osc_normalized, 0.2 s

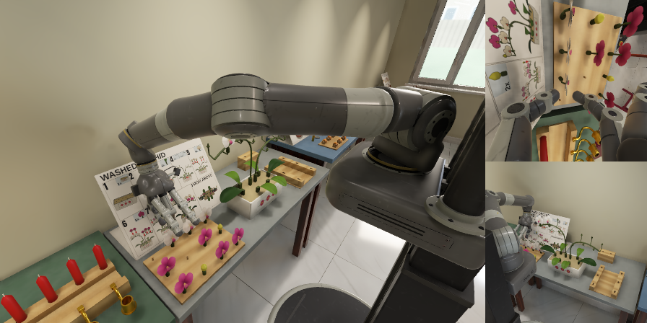R 568 345 105, -30 1 -95, -95 -2 30, 23, tips 0 -24 176, 30 124 158, 0 22 178, -30 124 157. Base. Camera 24 621 642, 56 -67 -48, -76 -65 3

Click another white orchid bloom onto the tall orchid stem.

[-0.017, -0.007, -0.048, 0.000, 0.000, 0.000, 0.79, 0.000, 0.021, 0.001, 0.000, 0.000, 0.000, 0.000, -0.025, 0.000, 0.000, 0.000, 0.000, 0.000, 0.000, 0.000]
